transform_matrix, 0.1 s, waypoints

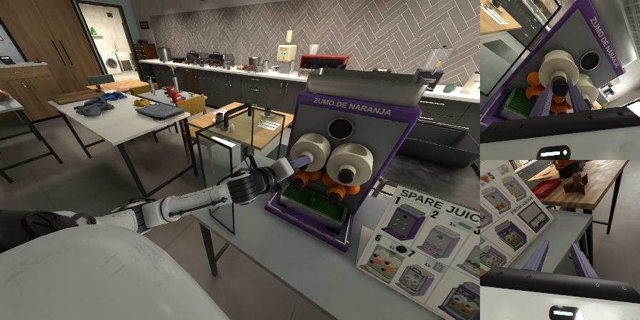R 404 -373 70, 69 -49 -53, -72 -55 -43, 56. L 604 183 288, 97 -18 -18, 5 -56 83, 39. Base. Head 40 36. Camera 137 56 621, 62 52 -59, 64 -77 0
right matrix: 0.080 -0.719 0.690 0.404 -0.675 -0.548 -0.493 -0.373 0.733 -0.427 -0.529 0.070; gripper: 0.056
left matrix: 0.253 0.049 0.966 0.604 0.808 -0.560 -0.183 0.183 0.532 0.827 -0.182 0.288; gripper: 0.039
base: 0.000 0.000 0.000
head: 0.698 0.629

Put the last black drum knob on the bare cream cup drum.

right matrix: 0.076 -0.715 0.695 0.404 -0.676 -0.549 -0.492 -0.373 0.733 -0.432 -0.525 0.069
left matrix: 0.253 0.046 0.967 0.608 0.812 -0.554 -0.186 0.183 0.527 0.831 -0.177 0.288; gripper: 0.029
head: 0.687 0.629
